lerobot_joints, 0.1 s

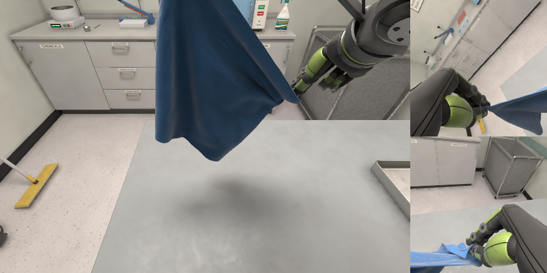R joints 147 49 -117 120 89 -76 112, 457 -182 1148, 23 34 -91, 81 -59 -1, 0, tips 15 39 125, 26 47 125, 7 49 127, -10 43 56, -22 42 51. L joints 147 3 -91 51 97 -110 39, 439 40 1372, 0 24 -97, -100 0 0, 0, tips 15 -42 125, 25 -48 125, 6 -48 125, -10 -43 56, -22 -42 51. Torso joints 370. Base. Head 0 42. Camera 105 -2 1345, 74 0 -67, 0 -100 0
{"right_j1.pos": 147.1, "right_j2.pos": 49.2, "right_j3.pos": -116.9, "right_j4.pos": 120.3, "right_j5.pos": 88.5, "right_j6.pos": -76.3, "right_j7.pos": 111.6, "right_grip.pos": 0, "right_thumb_x.pos": 14.7, "right_thumb_y.pos": 38.6, "right_thumb_z.pos": 124.8, "right_index_x.pos": 26.4, "right_index_y.pos": 47.3, "right_index_z.pos": 124.8, "right_middle_x.pos": 7.4, "right_middle_y.pos": 49.4, "right_middle_z.pos": 126.9, "right_ring_x.pos": -10.0, "right_ring_y.pos": 42.9, "right_ring_z.pos": 55.8, "right_little_x.pos": -21.9, "right_little_y.pos": 41.8, "right_little_z.pos": 50.7, "left_j1.pos": 146.6, "left_j2.pos": 2.9, "left_j3.pos": -90.8, "left_j4.pos": 51.3, "left_j5.pos": 97.0, "left_j6.pos": -110.2, "left_j7.pos": 39.3, "left_grip.pos": 0, "left_thumb_x.pos": 14.7, "left_thumb_y.pos": -41.9, "left_thumb_z.pos": 124.6, "left_index_x.pos": 24.7, "left_index_y.pos": -47.8, "left_index_z.pos": 124.9, "left_middle_x.pos": 6.3, "left_middle_y.pos": -47.8, "left_middle_z.pos": 125.4, "left_ring_x.pos": -10.2, "left_ring_y.pos": -42.8, "left_ring_z.pos": 55.6, "left_little_x.pos": -22.0, "left_little_y.pos": -42.1, "left_little_z.pos": 51.1, "t1.pos": 369.8, "forward.pos": 0.0, "left.pos": 0.0, "turn_left.pos": 0.0, "pan.pos": 0.0, "tilt.pos": 42.0}

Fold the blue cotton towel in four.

{"right_j1.pos": 146.5, "right_j2.pos": 49.8, "right_j3.pos": -116.7, "right_j4.pos": 121.8, "right_j5.pos": 87.0, "right_j6.pos": -74.7, "right_j7.pos": 113.0, "right_grip.pos": 0, "right_thumb_x.pos": 19.0, "right_thumb_y.pos": 68.4, "right_thumb_z.pos": 110.5, "right_index_x.pos": 20.0, "right_index_y.pos": 35.5, "right_index_z.pos": 119.8, "right_middle_x.pos": 3.8, "right_middle_y.pos": 33.0, "right_middle_z.pos": 117.2, "right_ring_x.pos": -10.1, "right_ring_y.pos": 43.1, "right_ring_z.pos": 55.7, "right_little_x.pos": -21.5, "right_little_y.pos": 41.8, "right_little_z.pos": 50.7, "left_j1.pos": 147.0, "left_j2.pos": 2.2, "left_j3.pos": -90.9, "left_j4.pos": 50.2, "left_j5.pos": 96.4, "left_j6.pos": -110.4, "left_j7.pos": 37.5, "left_grip.pos": 1, "left_thumb_x.pos": 18.8, "left_thumb_y.pos": -71.6, "left_thumb_z.pos": 109.9, "left_index_x.pos": 18.6, "left_index_y.pos": -33.9, "left_index_z.pos": 118.3, "left_middle_x.pos": 4.4, "left_middle_y.pos": -33.0, "left_middle_z.pos": 116.3, "left_ring_x.pos": -10.7, "left_ring_y.pos": -42.1, "left_ring_z.pos": 56.0, "left_little_x.pos": -21.5, "left_little_y.pos": -41.6, "left_little_z.pos": 51.8, "t1.pos": 369.8, "forward.pos": 0.0, "left.pos": -0.2, "turn_left.pos": 0.0, "pan.pos": 0.0, "tilt.pos": 42.1}
